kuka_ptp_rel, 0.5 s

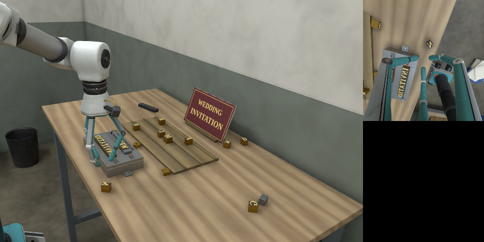R joints 64 85 -96 124 68 -65 -122, 377 -433 77, 1 0 -100, -97 24 -1, 34, tips 0 -23 200, 20 12 199, -20 11 199. Torso joints 533. Base. Camera 149 -1178 529, 51 76 -40, 84 -54 3

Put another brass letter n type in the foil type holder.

PTP_REL {A1 -2.95, A2 0.11, A3 -0.87, A4 -4.87, A5 0.23, A6 4.49, A7 -6.83}
